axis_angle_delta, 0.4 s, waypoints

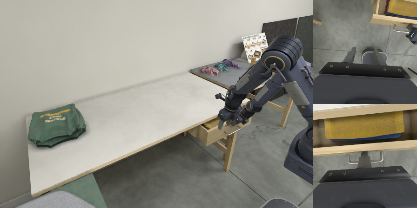R 562 -13 769, 48 -1 -88, -1 -100 0, 0. L 446 257 947, 21 -5 -98, 0 -100 5, 54. Base. Camera -93 1018 1589, 74 -46 -50, -54 -84 -3

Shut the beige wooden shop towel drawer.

right position: 3.9 0.0 0.2; rotation: 0.03 -1.00 0.01 1.9; gripper: 0.0
left position: 0.0 0.0 0.0
base: 0.0 0.0 0.0
